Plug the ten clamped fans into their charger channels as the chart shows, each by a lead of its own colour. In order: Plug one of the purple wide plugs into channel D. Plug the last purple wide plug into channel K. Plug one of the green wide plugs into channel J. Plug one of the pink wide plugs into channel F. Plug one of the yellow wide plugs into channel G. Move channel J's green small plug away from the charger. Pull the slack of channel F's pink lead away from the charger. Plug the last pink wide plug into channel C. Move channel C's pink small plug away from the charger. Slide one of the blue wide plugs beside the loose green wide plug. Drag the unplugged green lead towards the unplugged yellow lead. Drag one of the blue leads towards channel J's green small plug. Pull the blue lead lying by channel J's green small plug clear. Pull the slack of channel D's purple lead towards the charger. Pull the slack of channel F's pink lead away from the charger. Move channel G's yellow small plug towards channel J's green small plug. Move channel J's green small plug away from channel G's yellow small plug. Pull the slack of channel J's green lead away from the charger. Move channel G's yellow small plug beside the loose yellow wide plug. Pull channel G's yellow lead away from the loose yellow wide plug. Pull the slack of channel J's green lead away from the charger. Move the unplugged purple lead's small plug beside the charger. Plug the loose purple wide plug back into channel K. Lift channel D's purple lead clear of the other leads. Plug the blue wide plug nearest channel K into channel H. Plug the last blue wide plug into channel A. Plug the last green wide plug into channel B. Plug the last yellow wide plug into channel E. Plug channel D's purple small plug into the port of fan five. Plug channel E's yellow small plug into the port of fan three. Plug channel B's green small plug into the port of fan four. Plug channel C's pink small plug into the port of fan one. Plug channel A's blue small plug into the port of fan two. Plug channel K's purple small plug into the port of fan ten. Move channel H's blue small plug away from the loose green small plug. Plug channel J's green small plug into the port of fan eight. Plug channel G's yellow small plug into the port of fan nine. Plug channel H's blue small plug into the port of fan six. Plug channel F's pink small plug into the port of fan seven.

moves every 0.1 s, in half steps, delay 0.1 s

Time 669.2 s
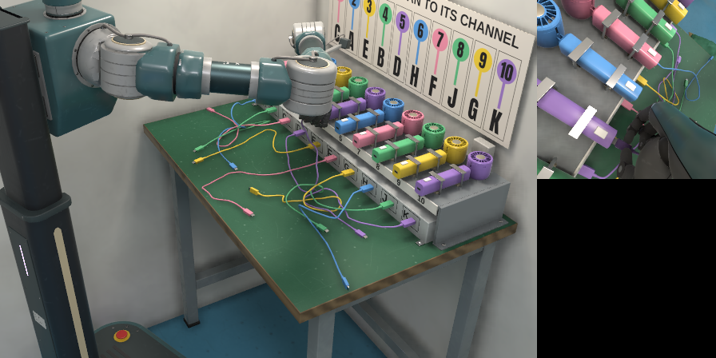C533 R528694614478588543541548422000t516536607i519556608m507545563r490543556l478541551e519631532

R505498503
R503498503t505520483
R503500503
R503500503
R504500505
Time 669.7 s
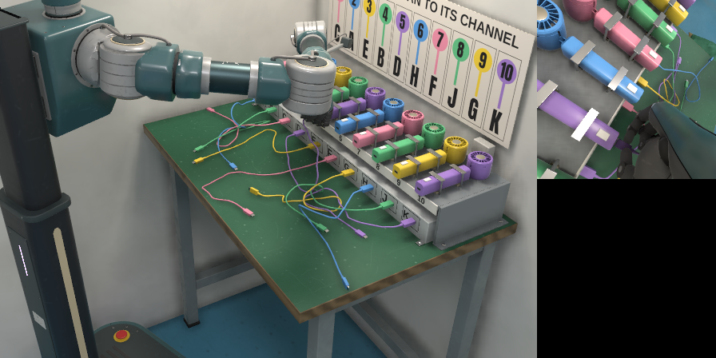C533 R529693615478588543541548422000t516536607i519556608m507545563r490543556l478541551e519631533

R506500505
hold
hold
R503502503504506493500
R501502504508510485500
